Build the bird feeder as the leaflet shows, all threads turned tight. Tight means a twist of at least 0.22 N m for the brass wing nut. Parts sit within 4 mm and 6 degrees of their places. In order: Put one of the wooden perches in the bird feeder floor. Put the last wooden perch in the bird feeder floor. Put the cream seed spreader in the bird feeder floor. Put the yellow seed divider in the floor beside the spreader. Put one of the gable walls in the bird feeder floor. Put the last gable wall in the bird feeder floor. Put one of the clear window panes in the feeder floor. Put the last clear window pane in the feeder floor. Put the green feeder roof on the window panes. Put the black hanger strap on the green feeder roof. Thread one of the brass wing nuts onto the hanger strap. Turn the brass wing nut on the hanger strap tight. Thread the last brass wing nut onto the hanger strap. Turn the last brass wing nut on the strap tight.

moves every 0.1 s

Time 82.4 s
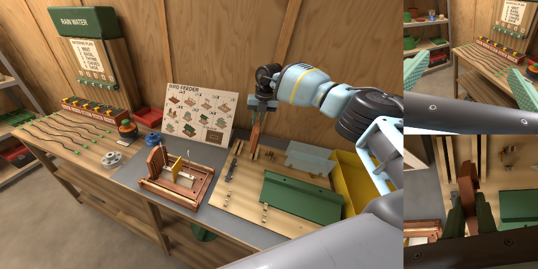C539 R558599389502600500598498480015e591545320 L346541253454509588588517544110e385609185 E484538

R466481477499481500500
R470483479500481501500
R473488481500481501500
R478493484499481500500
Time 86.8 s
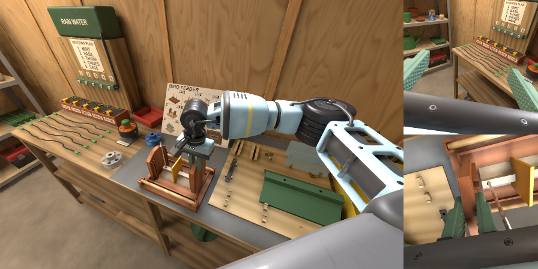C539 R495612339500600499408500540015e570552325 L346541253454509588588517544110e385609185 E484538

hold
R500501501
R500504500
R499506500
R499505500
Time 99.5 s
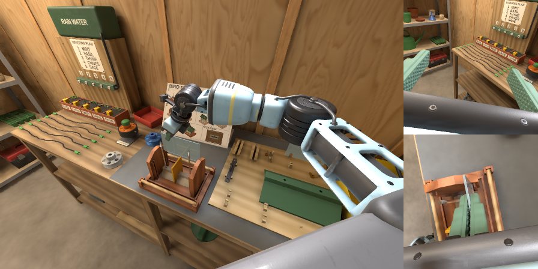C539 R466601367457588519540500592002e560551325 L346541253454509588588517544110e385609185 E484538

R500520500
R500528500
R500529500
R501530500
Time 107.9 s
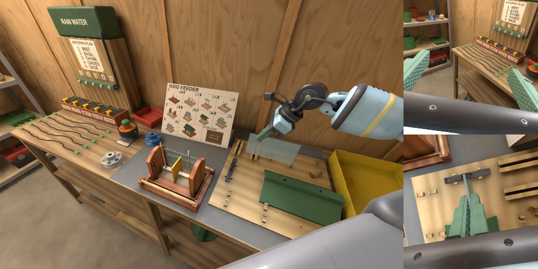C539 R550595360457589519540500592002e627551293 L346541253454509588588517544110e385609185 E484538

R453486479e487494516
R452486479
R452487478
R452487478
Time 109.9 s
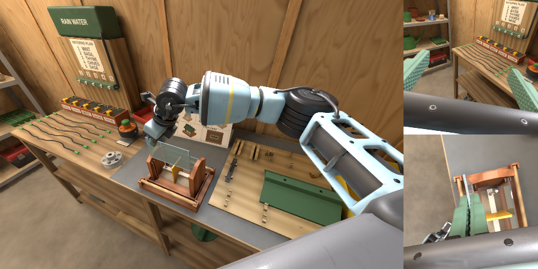C539 R458592349457589519540500592002e557546325 L346541253454509588588517544110e385609185 E484538

hold
hold
R500501500
R500503500
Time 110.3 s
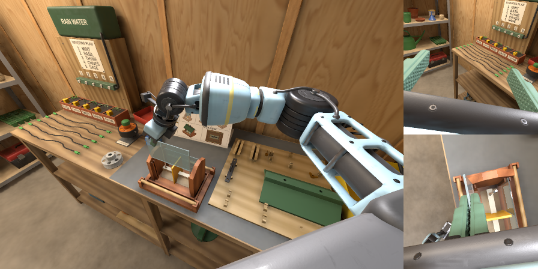C539 R458592349457588519540500592002e558546325 L346541253454509588588517544110e385609185 E484538

R500505500
R500505500
R500505500
R500505500
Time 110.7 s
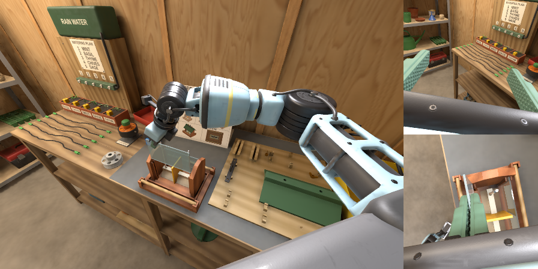C539 R458594349457588519540500592002e557547325 L346541253454509588588517544110e385609185 E484538

R500505500
R500505500
R500505500
R500505500
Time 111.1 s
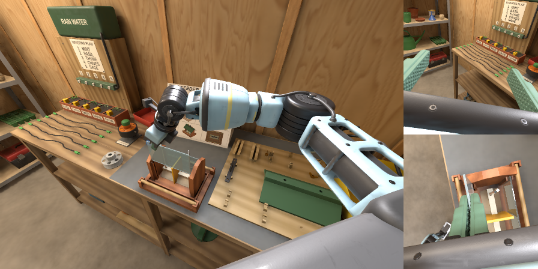C539 R458597349457588519540500592002e558549325 L346541253454509588588517544110e385609185 E484538

R500505500
R500505500
R500505500
R500505500
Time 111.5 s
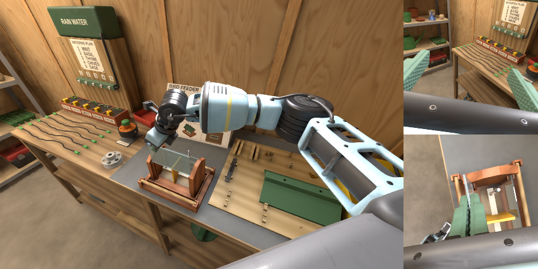C539 R458599349457589519540500592002e558550325 L346541253454509588588517544110e385609185 E484538

R500505500
R500505500
R500505500
hold
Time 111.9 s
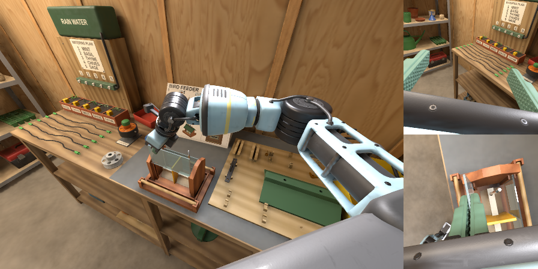C539 R458601349457588519540500592002e557551325 L346541253454509588588517544110e385609185 E484538

hold
hold
R500510500
R500520500
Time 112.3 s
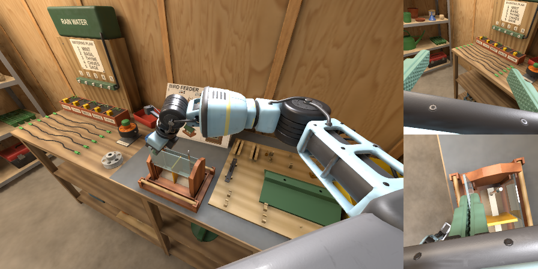C539 R458604349458589519540500592002e557552325 L346541253454509588588517544110e385609185 E484538

R500528500
R500529500
R501530500
R501528500
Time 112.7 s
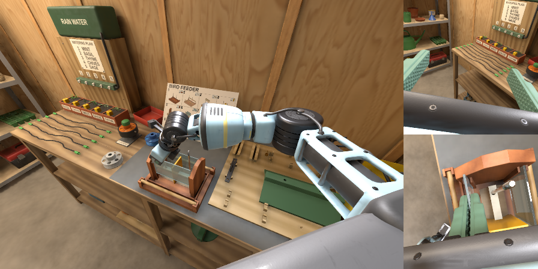C539 R458617349457589519540500592002e557559325 L346541253454509588588517544110e385609185 E484538

R500521500
R500515500
R500507500
hold
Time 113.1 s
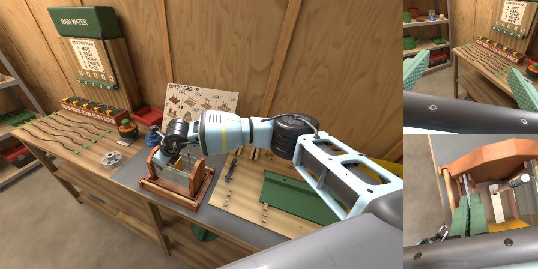C539 R458622349457588519540500592002e557562324 L346541253454509588588517544110e385609185 E484538

hold
R500500500
hold
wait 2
R500500500500500500518
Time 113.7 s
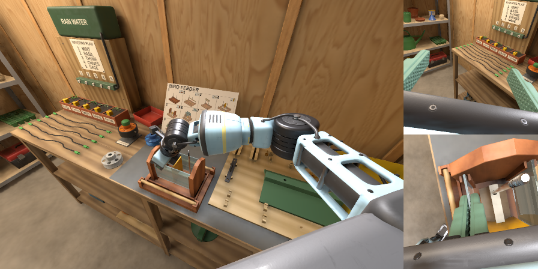C539 R458621349457588519540500592002e557562324 L346541253454509588588517544110e385609185 E484538

hold
hold
hold
hold
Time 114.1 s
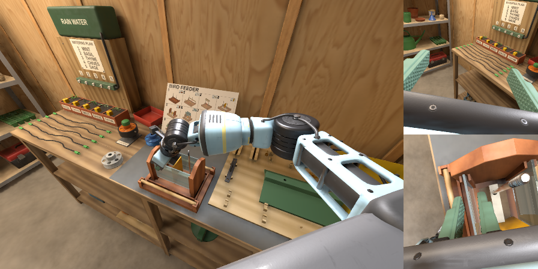C539 R458622349457588519540500592020e557562324 L346541253454509588588517544110e385609185 E484538

hold
hold
R504491499
R509480495
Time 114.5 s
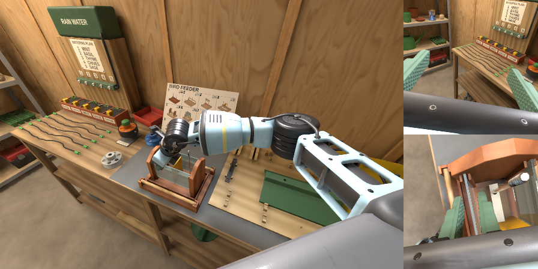C539 R458621349457588519540500592020e557561324 L346541253454509588588517544110e385609185 E484538

R517472487
R524471477
R532474470
R537478467500500501503
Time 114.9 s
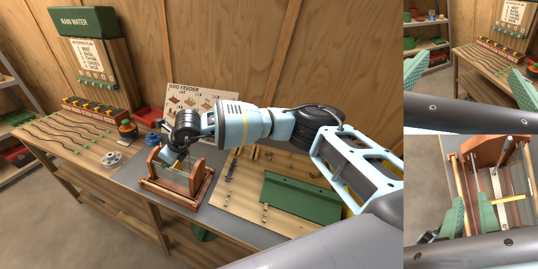C539 R469608340457588519540499592020e569555325 L346541253454509588588517544110e385609185 E484538

R542484469
R546489474500500501504e547491489
R551495483
R554501491500500500503
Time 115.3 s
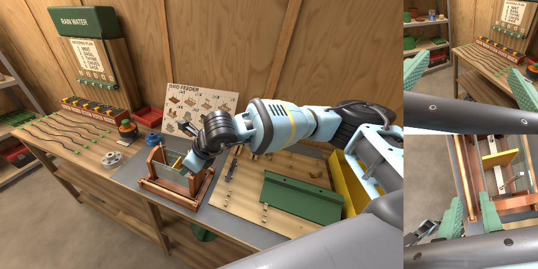C539 R489603329455587520541500591025e590552320 L346541253454509588588517544110e385609185 E484538

R556505496500500501500
R556506499500500501503
R556507500
R555507500500500501503e549498458
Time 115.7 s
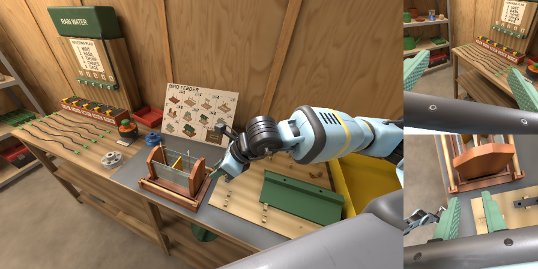C539 R513605328454587520541500591031e614554306 L346541253454509588588517544110e385609185 E484538

R555507500e546496454
R555506500500500501504
R555507500
R555507500501500501503
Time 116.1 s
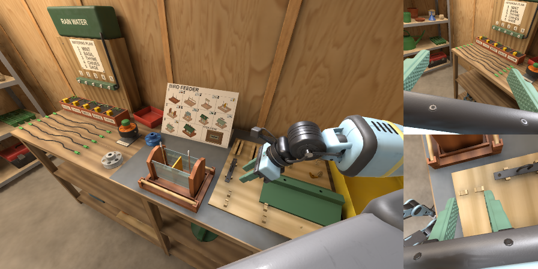C539 R537608328453586520541501591038e633552285 L346541253454509588588517544110e385609185 E484538

R556507501
R555506501
R555506501
R556507501500500501503
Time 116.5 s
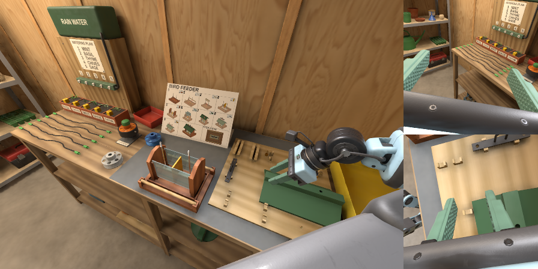C539 R561611329452585521541500591041e642550264 L346541253454509588588517544110e385609185 E484538

R555508503e507498466
R554508504e505502471
R552507504501499500500e503501477
R548508504
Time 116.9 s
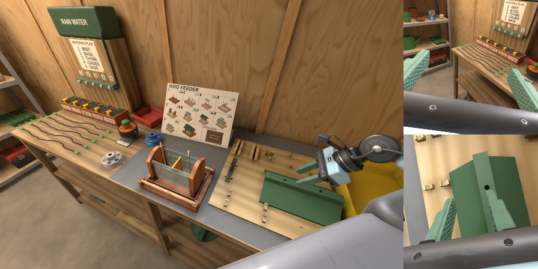C539 R585614330450584522541501591044e644550251 L346541253454510588588517544110e385609184 E484538

R537505504
R525504503
R513502501
R504501500
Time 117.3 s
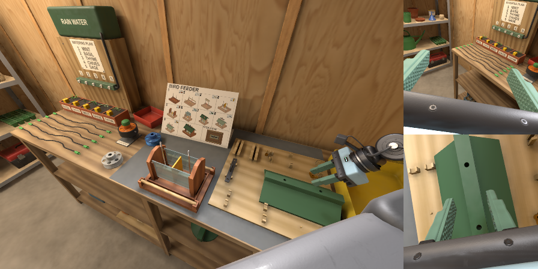C539 R597615332450584522540500592044e645549248 L346541253454509588588517544110e385609185 E484538

hold
hold
hold
R497508501
R494516503
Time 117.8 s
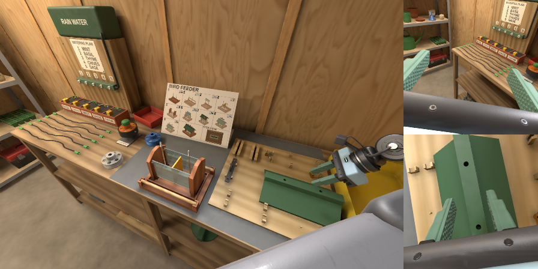C539 R596617332450584522540500592044e645549249 L346541253454509588588517544110e385609185 E484538

R491521504
R490523504
R491523503
R493520503
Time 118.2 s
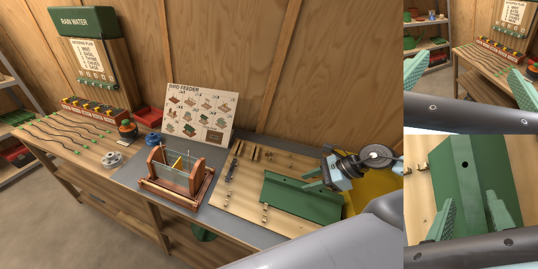C539 R593627333450584521540500592044e644550255 L346541253454509588588517544110e385609185 E484538

R495516503
R495513502
R497507502
R499503501
